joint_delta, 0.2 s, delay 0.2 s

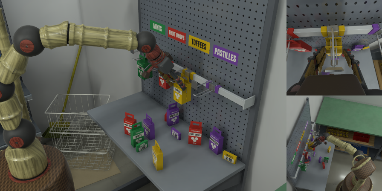R joints -10 -7 38 70 19 48 -34, 694 183 291, 47 33 -82, 58 -82 0, 62. Torso joints 16. Base. Camera 604 -994 924, -4 86 -51, 100 3 -4

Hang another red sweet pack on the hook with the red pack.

R501496499502500503500507 B500500500
